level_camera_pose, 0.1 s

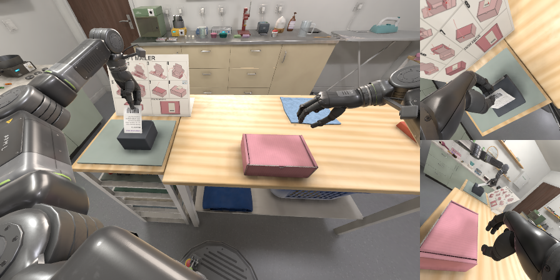R 330 338 388, -33 94 11, -89 -35 30, 34, tips 15 22 124, 24 71 125, 6 71 125, -10 40 66, -22 39 60. L -323 339 502, -3 74 -67, -4 -67 -74, 0, tips 16 -44 122, 23 -56 124, 6 -56 124, -10 -41 61, -22 -40 55. Base. Head 24 44. Camera 1353, -2 74 68, 100 3 0
R583584347467594511411465530034t500500500i500500500m500500500r500500500l500500500 L419585375497574433496433426000t500500500i500500500m500500500r500500500l500500500 B500500500 E500500

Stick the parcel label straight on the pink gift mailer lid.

L419579373497574433496433426000t501492497i499504499m499505499r500499499
